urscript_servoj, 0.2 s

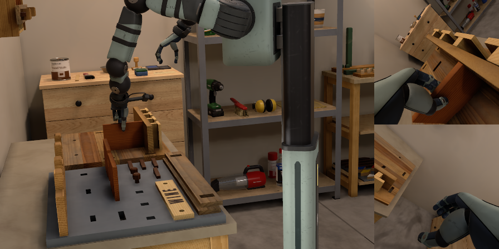R joints 149 77 34 118 53 6 -64, 467 -351 274, 1 0 -100, 98 18 1, 50, tips 13 8 105, 18 71 106, 3 71 105, -10 72 102. L joints 110 -3 -7 97 -40 10 -57, 495 90 97, 4 -3 -100, -50 86 -4, 7, tips 13 -29 104, 20 -48 105, 6 -49 105, -8 -36 47. Torso joints 830. Base. Camera -289 1819 540, 29 -93 -23, -96 -29 -5
servoj([2.5957, 1.3471, 0.5860, 2.0627, 0.9173, 0.1121, -1.1089]) # right
rq_move(96) # right
set_thumb([0.013, 0.008, 0.105]) # right
set_index([0.018, 0.071, 0.106]) # right
set_middle([0.003, 0.071, 0.105]) # right
set_ring([-0.010, 0.072, 0.102]) # right
servoj([1.9197, -0.0604, -0.1219, 1.6924, -0.7046, 0.1777, -0.9881]) # left
rq_move(234) # left
set_thumb([0.013, -0.029, 0.104]) # left
set_index([0.020, -0.048, 0.105]) # left
set_middle([0.006, -0.049, 0.105]) # left
set_ring([-0.008, -0.036, 0.047]) # left
set_torso([0.830])
set_base([0.000, 0.000, 0.0000])

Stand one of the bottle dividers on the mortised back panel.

servoj([2.5963, 1.3468, 0.5864, 2.0629, 0.9182, 0.1117, -1.1082]) # right
set_middle([0.003, 0.070, 0.105]) # right
servoj([1.9246, -0.0605, -0.1229, 1.6987, -0.7052, 0.1770, -0.9894]) # left
rq_move(255) # left
set_thumb([0.013, -0.033, 0.102]) # left
set_index([0.019, -0.046, 0.104]) # left
set_middle([0.005, -0.047, 0.104]) # left
set_base([0.000, 0.000, 0.0004])
